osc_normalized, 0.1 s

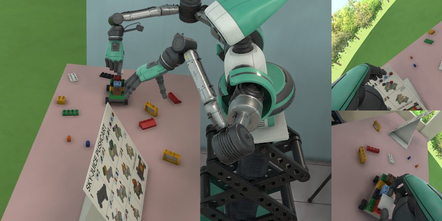R 559 -222 95, -6 -7 -100, -7 100 -7, 16, tips 17 25 107, 18 67 107, 6 44 64, -10 42 57, -22 41 52. L 416 269 322, 0 0 -100, -100 0 0, 96, tips 15 12 123, 21 -106 124, 4 -106 125, -12 -107 122, -28 -104 102. Base. Camera 349 1708 1251, 0 -82 -57, -100 -6 8

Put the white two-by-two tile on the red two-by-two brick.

[0.003, 0.002, -0.022, 0.000, 0.000, 0.000, 0.76, 0.000, 0.000, 0.000, 0.000, 0.000, 0.000, 0.000, 0.000, 0.000, 0.000, 0.000, 0.000, 0.000, 0.000, 0.000, 0.000, 0.000, 0.000, 0.000, 0.000, 0.000, -1.00, 0.000, 0.000, 0.000, 0.000, 0.000, 0.000, 0.000, 0.000, 0.000, 0.000, 0.000, 0.000, 0.000, 0.000, 0.000, 0.000, 0.000, 0.000]
